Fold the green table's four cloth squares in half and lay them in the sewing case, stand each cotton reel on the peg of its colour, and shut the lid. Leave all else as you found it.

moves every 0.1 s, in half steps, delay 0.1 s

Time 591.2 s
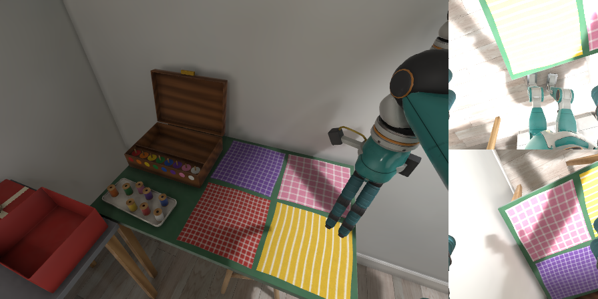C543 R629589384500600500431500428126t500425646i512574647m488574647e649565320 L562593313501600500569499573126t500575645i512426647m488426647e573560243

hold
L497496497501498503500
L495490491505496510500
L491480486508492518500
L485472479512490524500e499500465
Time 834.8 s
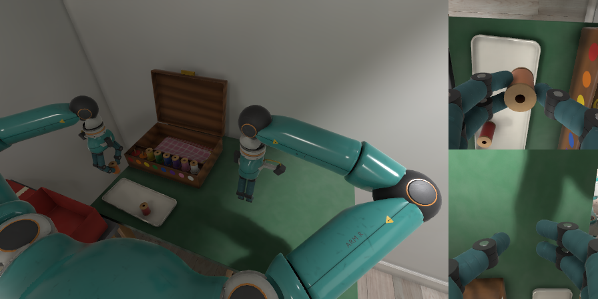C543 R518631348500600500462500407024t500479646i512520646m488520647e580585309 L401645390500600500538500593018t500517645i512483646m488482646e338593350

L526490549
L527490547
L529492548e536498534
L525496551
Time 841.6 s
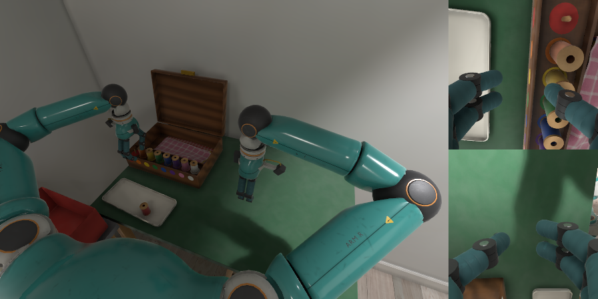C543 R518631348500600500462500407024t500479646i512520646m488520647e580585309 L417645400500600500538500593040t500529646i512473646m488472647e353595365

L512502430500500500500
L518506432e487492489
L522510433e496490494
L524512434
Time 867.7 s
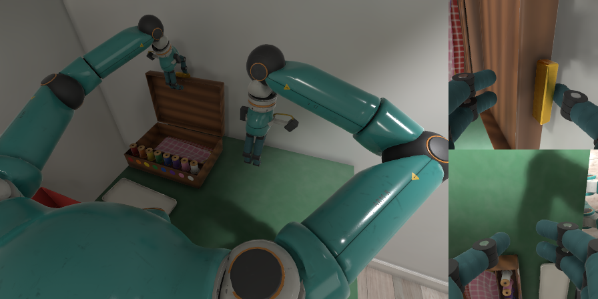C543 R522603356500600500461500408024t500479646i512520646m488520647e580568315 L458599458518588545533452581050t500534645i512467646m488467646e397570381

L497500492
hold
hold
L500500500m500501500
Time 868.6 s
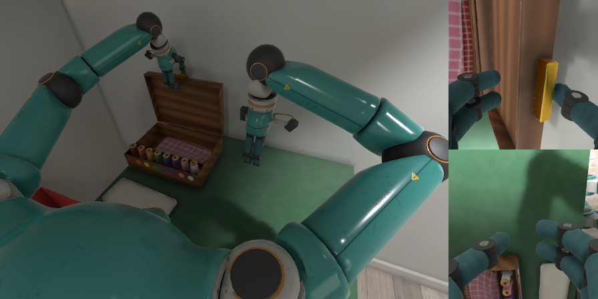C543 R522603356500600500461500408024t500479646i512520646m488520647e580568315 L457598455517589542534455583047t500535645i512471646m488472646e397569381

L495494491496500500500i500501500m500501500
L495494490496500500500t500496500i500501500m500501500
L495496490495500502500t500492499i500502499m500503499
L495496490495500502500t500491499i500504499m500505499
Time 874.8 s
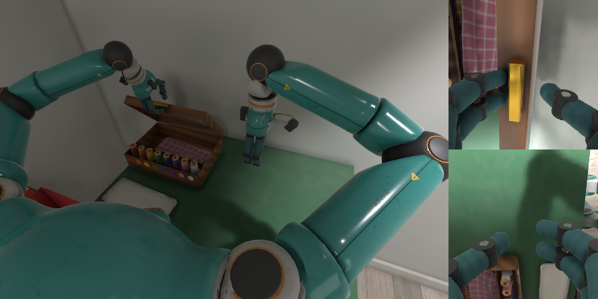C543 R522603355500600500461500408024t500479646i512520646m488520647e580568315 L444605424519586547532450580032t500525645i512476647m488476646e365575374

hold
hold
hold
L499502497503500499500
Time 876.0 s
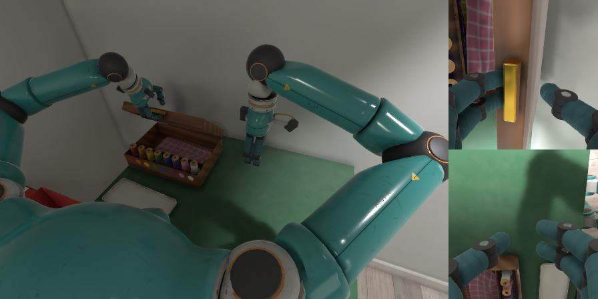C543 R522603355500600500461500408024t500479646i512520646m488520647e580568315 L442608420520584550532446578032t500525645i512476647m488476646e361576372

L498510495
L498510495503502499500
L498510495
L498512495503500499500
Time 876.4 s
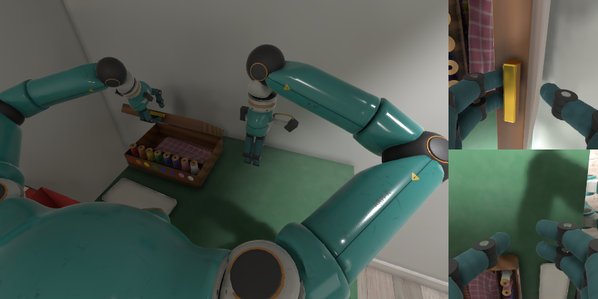C543 R522603355500600500461500408024t500479646i512520646m488520647e580568315 L442610418521583551532445577032t500525645i512476646m488476646e359577371

L498512495
L498512495503500499500
L497510497503500499500
L497510497503500499500
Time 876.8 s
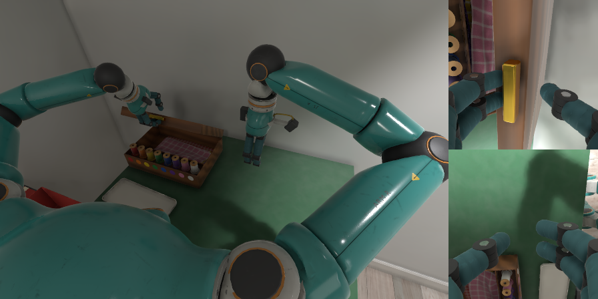C543 R522603355500600500461500408024t500479646i512520646m488520647e580568315 L441612416521582553531443576032t500525645i512476646m488476646e357578370

L497512497503500499500
L497512497503500499500
L497512497503500499500
L499512497503500499500
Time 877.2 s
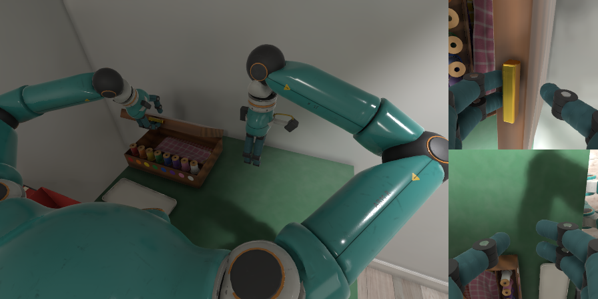C543 R522603355500600500461500408024t500479646i512520646m488520647e580568315 L440614415522581554531442575032t500525645i512476646m488476646e356579369

L499512497503500499500
L501500503500500500500
L502498507
hold
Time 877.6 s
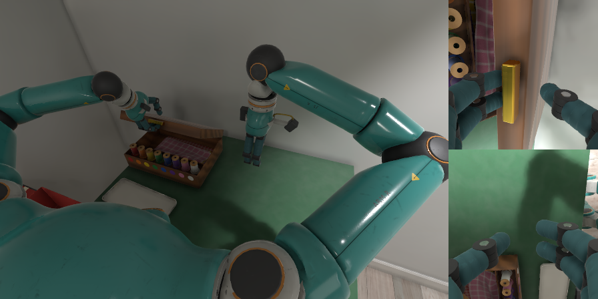C543 R522603355500600500461500408024t500479646i512520646m488520647e580568315 L440614414522581554531442575032t500525645i512476647m488476647e355579369

Li500501500
Lm500502500
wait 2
L499506502503500499500i500502500
L499510497
L498510495503500499500
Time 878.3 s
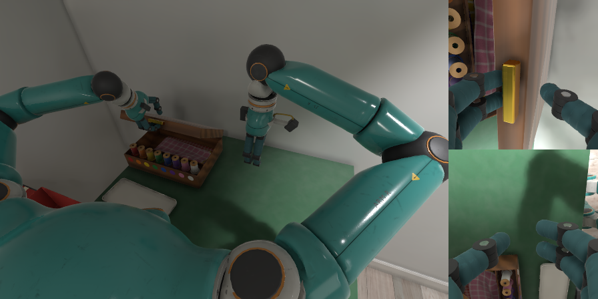C543 R522603355500600500461500408024t500479646i512520646m488520647e580568315 L440615414522581555531441575032t500525645i512476647m488476647e355579369

L498510495503500499500
L498508495503500497500
L498508495
L498510495503498499500
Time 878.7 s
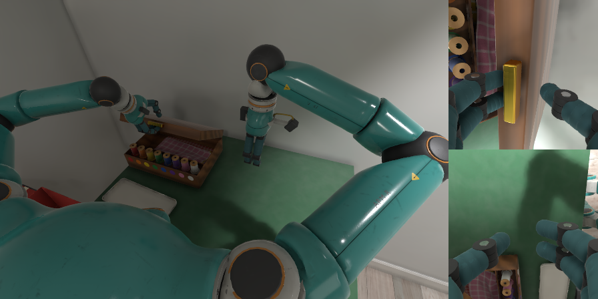C543 R522603355500600500461500408024t500479646i512520646m488520647e580568315 L440616412523580556530439574031t500525645i512477647m488477647e353580368

L498510495
L498510495503500499500i500500501
L498512495503500499500
L497512497503500499500
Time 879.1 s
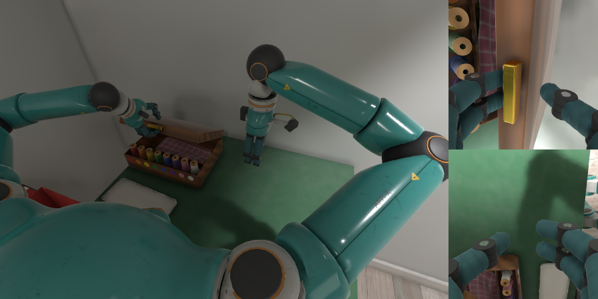C543 R522603355500600500461500408024t500479646i512520646m488520647e580568315 L439618411523579557529438573031t500525645i512477647m488477647e352581367

L497512497m500500501
L499510497503500499500
L499512497i500500499m500501500
L499512497503500499500
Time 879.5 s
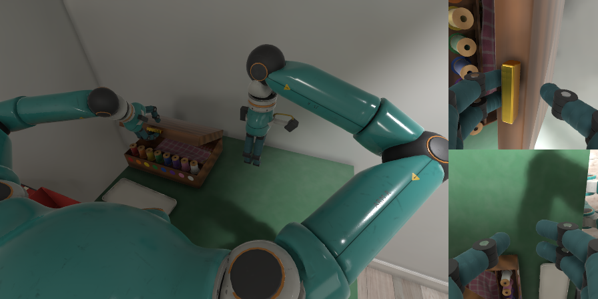C543 R522603355500600500461500408024t500479646i512520646m488520647e580568315 L438620410524577559529437572032t500525645i512476647m488476648e351582366

L499512497503500499500
L497512497503500499500m500501499
L497512497503500499500
L499512497503500499500i500501500
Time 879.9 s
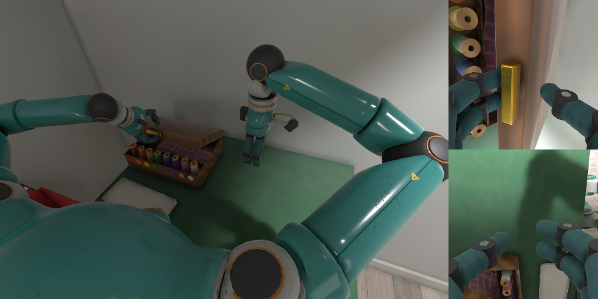C543 R522603355500600500461500408024t500479646i512520646m488520647e580568315 L438623408525576560528435571032t500525645i512476646m488476647e350583365

L500510496
L500510496503500499500m500502500
L498510495
L497510497503500499500i500502500
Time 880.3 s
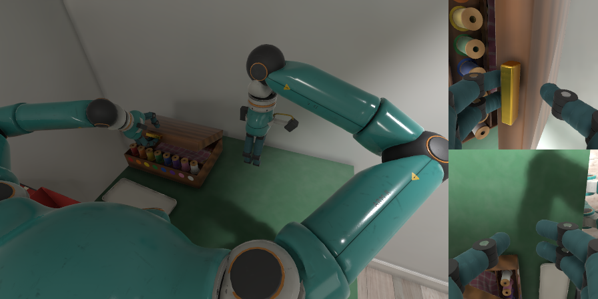C543 R522603355500600500461500408024t500479646i512520646m488520647e580568315 L437625407525575561528434570032t500525645i512476647m488476647e349584365

L499512497i500501500
L499510497503500499500
L499510497504500500500
L499512497
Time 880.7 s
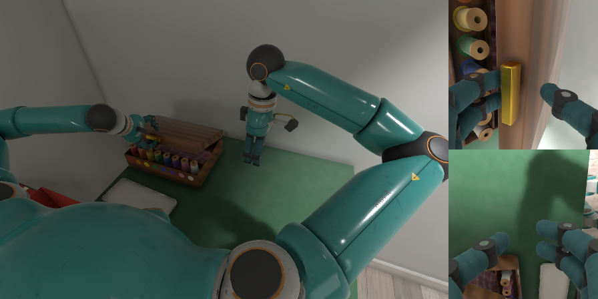C543 R522603355500600500461500408024t500479646i512520646m488520647e580568315 L437627406526574562527433569032t500525645i512476647m488476647e348585364

L499512497
L499512497503500499500
L499510497
L499510497
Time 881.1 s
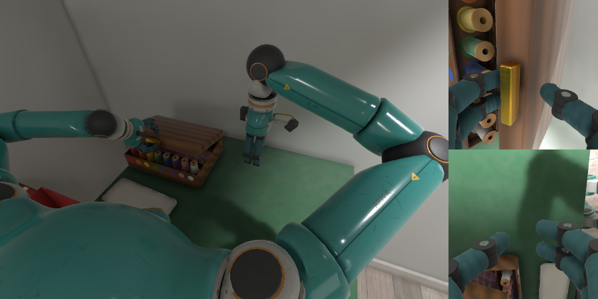C543 R522603355500600500461500408024t500479646i512520646m488520647e580568315 L436629405526573563527432568032t500525645i512476647m488476647e347587363

L499512497503500499500
L499512497
L499510497
L499512497503500499500i500502500
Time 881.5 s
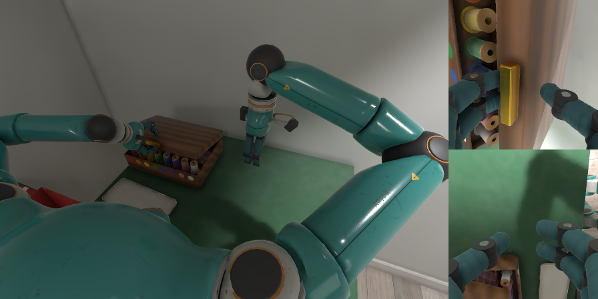C543 R522603355500600500461500408024t500479646i512520646m488520647e580568315 L436631404526572564527431567032t500525645i512476647m488476647e347588363

L499512497
L501510498m500502500
L500510500503500499500
L499512497
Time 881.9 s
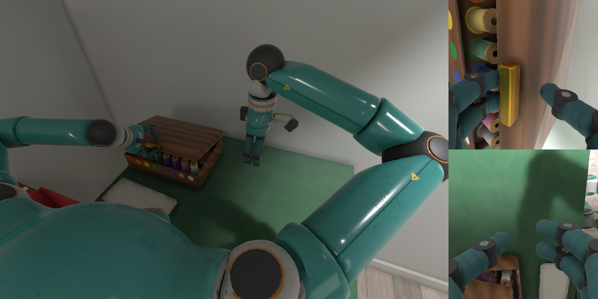C543 R522603355500600500461500408024t500479646i512520646m488520647e580568315 L436634403526572565527430566032t500525645i512476647m488476647e346589362

L498512499503500499500
L500512500e500502500
L500510500503500499500
L500510500
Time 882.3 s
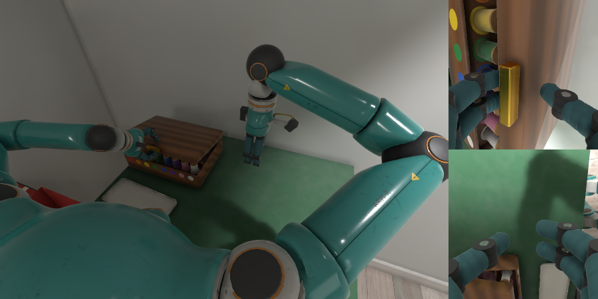C543 R522603355500600500461500408024t500479646i512520646m488520647e580569316 L435637402527570566526429565032t500525645i512476647m488476647e345591362

L500510500503500499500
L500512500503500499500
L500512500503500499500
L500512500503500499500
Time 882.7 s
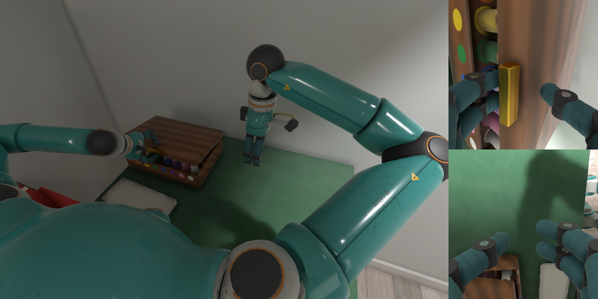C543 R522603355500600500461500408024t500479646i512520646m488520647e580568315 L435639402527569567526428564032t500525645i512476647m488476647e345592361

L500510500503500499500i500502499
L500512500503500499500m500502499
L500512500503500499500
L500508500
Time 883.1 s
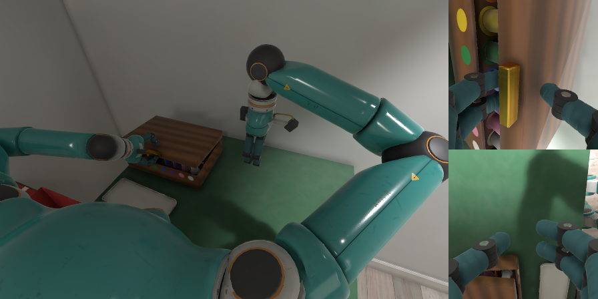C543 R522603355500600500461500408024t500479646i512520646m488520647e580568315 L435641401528568568525427563032t500525645i512476646m488476646e345594361

Li500501500
hold
Lm500501500
hold
L500502500t500503500i500498500m500498500
L501508498i500497500m500497500
L501512498i500497500m500497500
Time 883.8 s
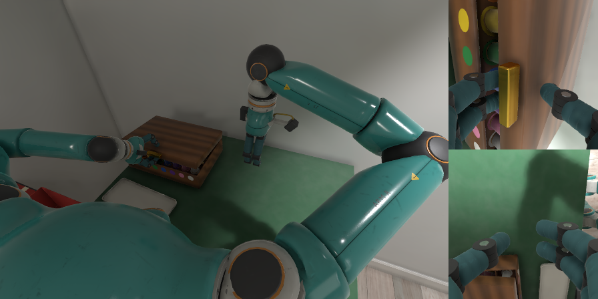C543 R522603355500600500461500408024t500479646i512520646m488520647e580568315 L435642401528568568525427563032t500525645i512476646m488476646e345595360

L499512497i500498500m500498500
L499510497i500499500
L499510497
L501510498
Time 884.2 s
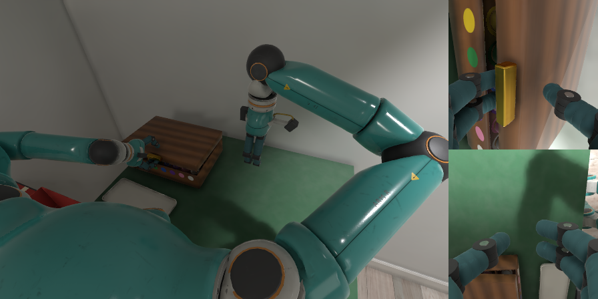C543 R522603356500600500461500408024t500479646i512520646m488520647e580568315 L435644401528568568525426563038t500528645i512472647m488472647e344596360

L501512498499500502500
L499512497m500501500
L498512499i500501500
L500510500
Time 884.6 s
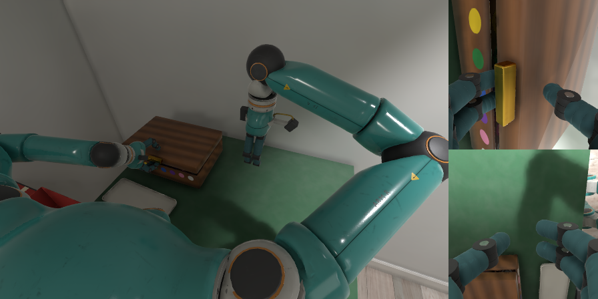C543 R522603356500600500461500408024t500479646i512520646m488520647e580568315 L435647400527568568526427563039t500528645i512472647m488472647e345598360

L500510500m500502500
L498510499i500502500
L498510499
L500510500
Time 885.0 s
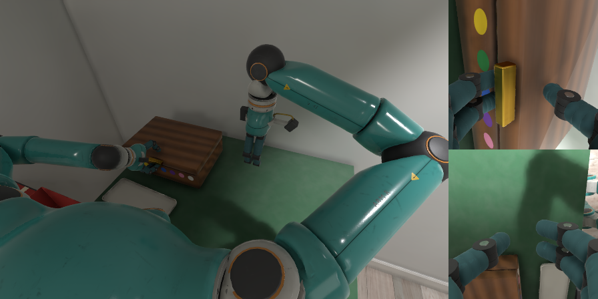C543 R522603356500600500461500408024t500479646i512520646m488520647e580568315 L435649400527568568526427563038t500528645i512472647m488473647e345600360

L500508500
L500508500e502498501
L500508500
L500506500m500499500
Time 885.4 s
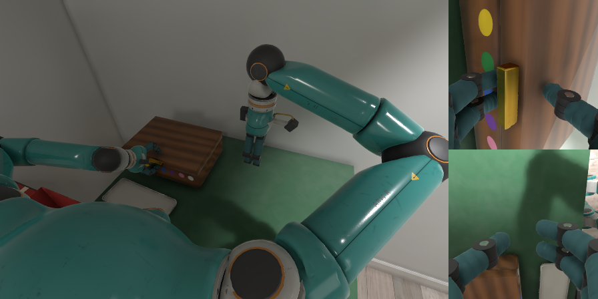C543 R522603356500600500461500408024t500479646i512520646m488520647e580568315 L434651400527568568526427563037t500528645i512474647m488474647e345600359

L501506498i500499500
L501506498
L500506500
L500506500
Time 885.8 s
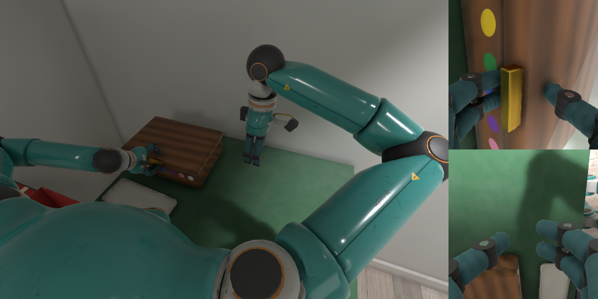C543 R522603356500600500461500408024t500479646i512520646m488520647e580568315 L434652400527568568526427563038t500529646i512473647m488473647e345601359

L500508500
L500510500t500498500
hold
L500500500500500500500t500497500
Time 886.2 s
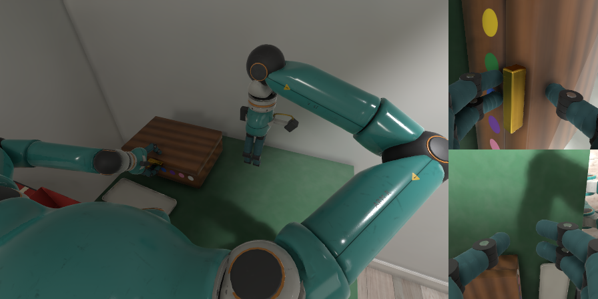C543 R522603355500600500461500408024t500479646i512520646m488520647e580568315 L434653400528568568526426562040t500530646i512473647m488473647e345602359

Lt500496500
hold
hold
Lt500496500
Lt500496499
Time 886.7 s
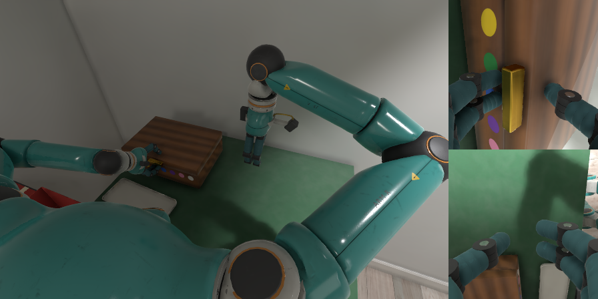C543 R522603355500600500461500408024t500479646i512520646m488520647e580568315 L434652400528567569526426562039t500529646i512473647m488473647e345602359

L500504500497500501500t500501499i500496500m500496500
L500504500t500511499i500488500m500488500
Lt500522499i500480500m500480500
Lt500531498i500475500m500475500
Lt500528500i500473500m500473500
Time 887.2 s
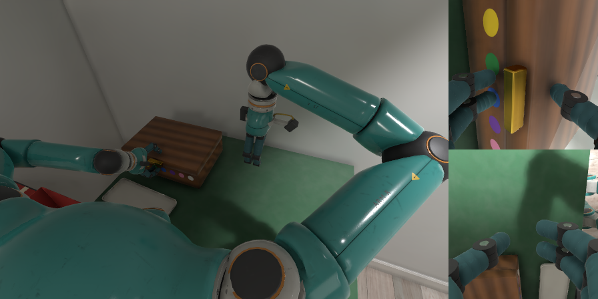C543 R522603356500600500461500408024t500479646i512520646m488520647e580568315 L434653400527568568526427563059t500538645i512463647m488463647e345602359

Lt500527500i500473499m500472499
Lt500514502i500483500m500483500
Lt500506501i500488499m500489499
Lt500504500
